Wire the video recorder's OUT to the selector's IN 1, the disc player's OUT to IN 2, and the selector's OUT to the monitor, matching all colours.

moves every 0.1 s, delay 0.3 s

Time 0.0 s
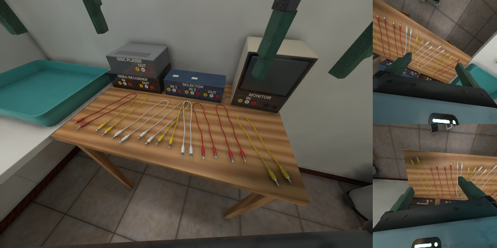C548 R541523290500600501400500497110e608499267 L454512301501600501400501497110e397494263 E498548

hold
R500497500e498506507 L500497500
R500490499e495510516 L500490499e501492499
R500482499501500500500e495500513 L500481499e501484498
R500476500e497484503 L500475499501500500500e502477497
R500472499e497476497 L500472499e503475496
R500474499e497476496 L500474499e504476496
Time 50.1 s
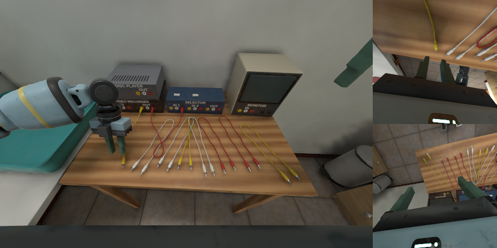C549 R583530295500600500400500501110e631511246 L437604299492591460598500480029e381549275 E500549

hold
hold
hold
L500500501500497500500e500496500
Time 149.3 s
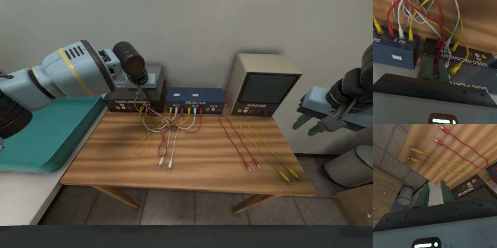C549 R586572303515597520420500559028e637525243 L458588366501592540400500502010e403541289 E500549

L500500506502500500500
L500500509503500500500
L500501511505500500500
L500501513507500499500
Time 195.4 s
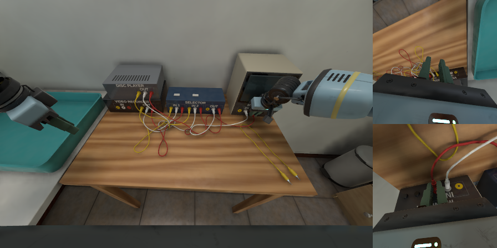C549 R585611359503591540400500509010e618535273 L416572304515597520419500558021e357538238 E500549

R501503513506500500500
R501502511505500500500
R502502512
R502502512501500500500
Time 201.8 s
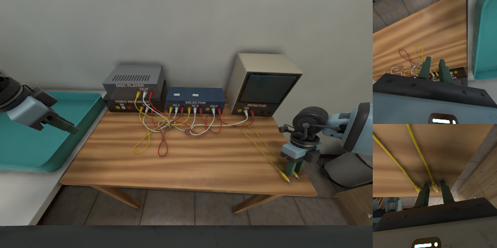C549 R601619289514591462595499532028e635538252 L416572304515597520419500558021e357538238 E500549

hold
R498500499
R499491500500498501500
R498480504500494500500
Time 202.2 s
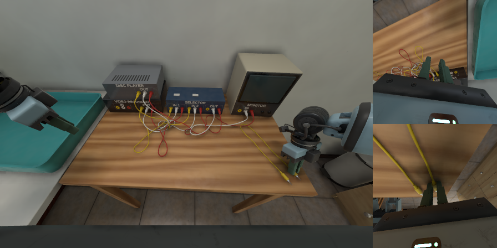C549 R602619289513591462595499532010e635538252 L416572304515597520419500558021e357538238 E500549

R494469515500481500500
R490466525500468500500
R487471533500459500500
R485481536500454500500
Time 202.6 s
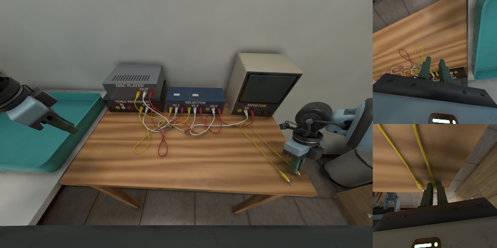C549 R600612291518592464590500544010e634535253 L416572304515597520419500558021e357538238 E500549

R484489538500452500500e480489524
R483493538501452500500e481488520
R482496537501452500500
R481499536501451500500
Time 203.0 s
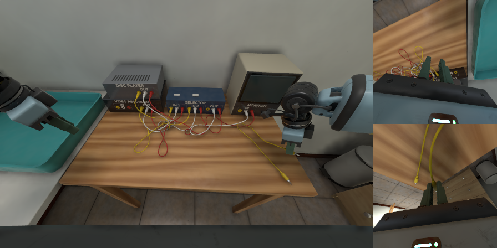C549 R594603306536591482544501590010e626530264 L416572304515597520419500558021e357538238 E500549

R480500537501451501500
R479502537500452501500e492497507
R478504537500452501500
R477505538501452501500
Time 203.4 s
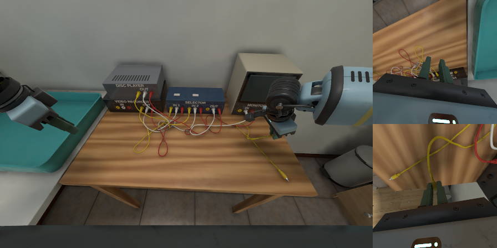C549 R586601322539591511474500597010e621528269 L416572304515597520419500558021e357538238 E500549

R477508538501452501500
R477510539501453500500e494506507
R481513538501460500500e491507510
R485515536501468501500
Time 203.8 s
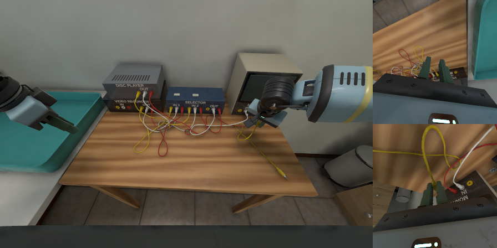C549 R576603339522592533417500556010e619529271 L416572304515597520419500558021e357538238 E500549

R491514528500480501500
R497511520500491500500
R499507510500497500500
hold
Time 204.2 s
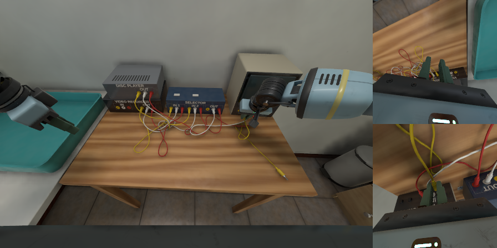C549 R570610354505591540401500511010e614533276 L416572304515597520419500558021e357538238 E500549

hold
hold
R501500500
hold
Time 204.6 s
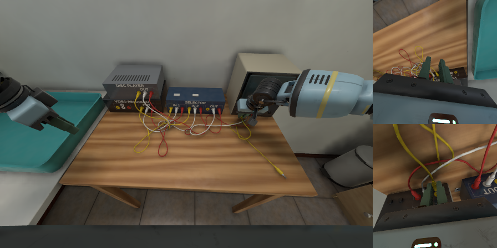C549 R569611356503591540400500509010e613534277 L416572304515597520419500558021e357538238 E500549

hold
hold
R500500502
R501500504
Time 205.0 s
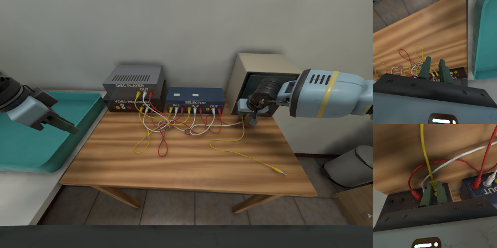C549 R570611356504591540400500509010e613534277 L416572304515597520419500558021e357538238 E500549

R500500505
R500500505
R500500505
R500500505
R501500505
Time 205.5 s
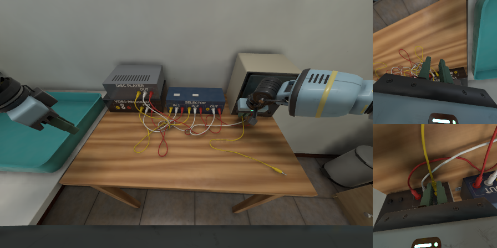C549 R570611357504591540400500509010e612535278 L416572304515597520419500558021e357538238 E500549

R501500507
R501500506501500500500
hold
hold
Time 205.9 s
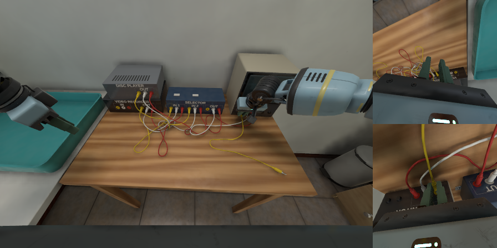C549 R570611359503592540400500509010e611535279 L416572304515597520419500558021e357538238 E500549

R501501506502500500500
R501501510503500500500
R501501513505500500500
R502502515507500499500
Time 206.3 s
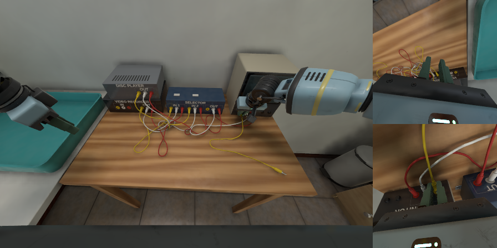C549 R570611360503592540400500509010e611535279 L416572304515597520419500558021e357538238 E500549

R501502513507500499500
R502501512
R502501512501500500500
R502500512497500501500
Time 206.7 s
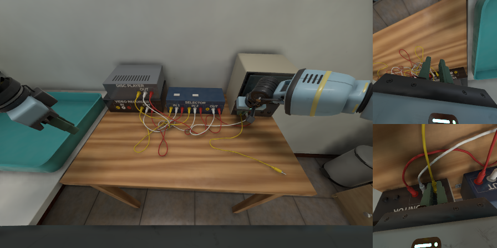C549 R570612362504590544400500509011e611536280 L416572304515597521419500558021e357538239 E500549

hold
hold
hold
R501500508502499500500
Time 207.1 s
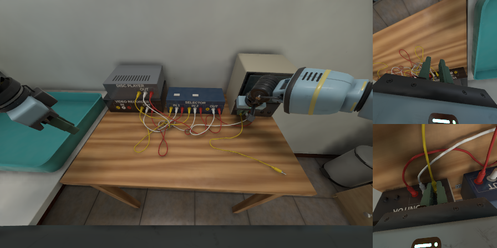C549 R570612362503592540400500509011e610536281 L416572304515597521419500558021e357538239 E500549

R501500504501499500500
R500500501
R500500499
R500500498
hold
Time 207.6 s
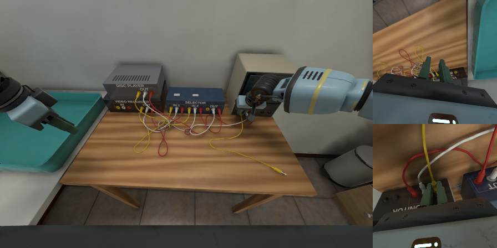C549 R570612362503592540400500509010e610536280 L416572304515597520419500558021e357538238 E500549

hold
R499500498500500500511
hold
hold
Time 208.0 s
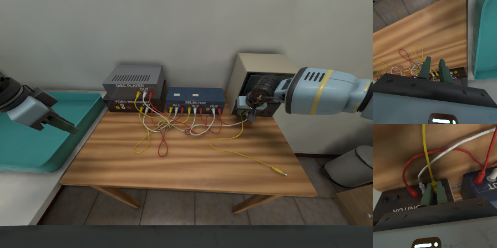C549 R570612361503591541400500509010e611536279 L416572304515597520419500558021e357538238 E500549

hold
R501499500e499495500
R501493499
R500485497
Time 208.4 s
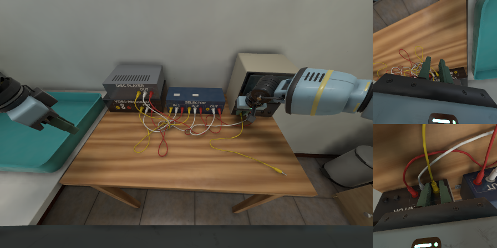C549 R570611361503591541400500509021e611536279 L416572304515597520419500558021e357538238 E500549

R502477494
R503471493
R504474493
R503481494
